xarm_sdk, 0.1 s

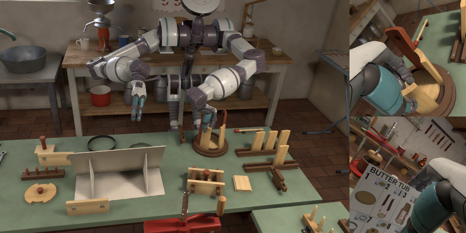R 777 -431 312, 39 -13 -91, 90 -15 40, 119, tips 21 -14 152, 30 130 154, 6 130 155. L 703 -49 165, 3 0 -100, 70 -72 3, 27, tips 22 -34 154, 33 -82 155, 9 -81 154. Base. Camera 2053 -515 1121, -83 17 -54, 17 98 5
right.set_servo_cartesian([776.8, -430.8, 312.2, 156.2, 3.6, 79.2])
right.set_gripper_position(850)
right.move_thumb(21.4, -13.6, 151.9)
right.move_index(29.9, 129.6, 153.6)
right.move_middle(5.8, 130.3, 154.5)
left.set_servo_cartesian([703.2, -49.4, 165.2, 178.5, -1.3, 44.2])
left.set_gripper_position(190)
left.move_thumb(21.5, -34.3, 153.7)
left.move_index(33.3, -81.6, 155.1)
left.move_middle(9.2, -81.2, 154.4)
base.move(0.0, 0.0, 0.0)

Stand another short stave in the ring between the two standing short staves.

right.set_servo_cartesian([776.7, -430.8, 312.3, 156.2, 3.6, 79.2])
right.move_thumb(21.2, -13.5, 151.9)
right.move_index(30.0, 129.5, 153.6)
right.move_middle(5.7, 130.2, 154.5)
left.set_servo_cartesian([704.2, -47.3, 189.2, 178.5, -1.3, 45.7])
left.set_gripper_position(186)
left.move_thumb(21.5, -34.7, 153.8)
left.move_index(33.3, -81.4, 155.1)
left.move_middle(9.1, -81.8, 153.8)
